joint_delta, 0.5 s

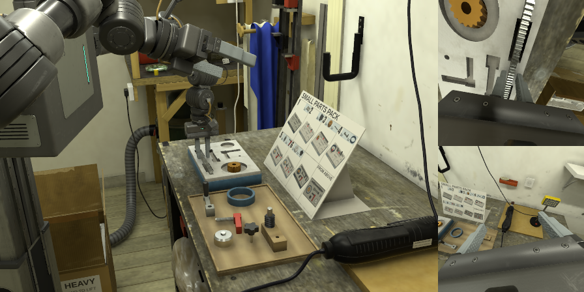R joints 114 60 -74 142 -71 -20 -52, 515 -237 534, 82 37 -43, 53 -78 34, 110. L joints 86 65 -122 113 -57 -15 -118, 378 439 70, 0 0 -100, -95 -30 0, 21. Torso joints 929. Camera 549 -1079 722, -7 92 -38, 100 6 -4

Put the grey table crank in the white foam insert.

R499499500499500500499500 L521503522619464386683523
